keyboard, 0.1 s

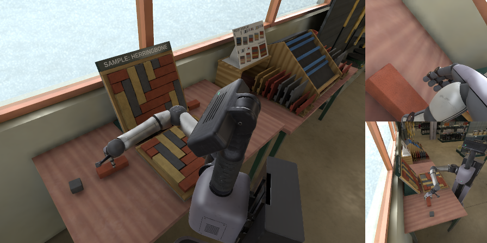R -297 849 657, 0 100 1, -59 0 81, 64, tips 13 2 105, 18 78 106, 3 80 105, -10 78 102. Base. Camera 1720, 4 66 75, 100 -6 0

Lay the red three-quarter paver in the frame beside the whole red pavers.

> d1 f8 x4 thumb 0 4 0 index 0 -3 0 middle 0 -2 0 ring 0 -4 0
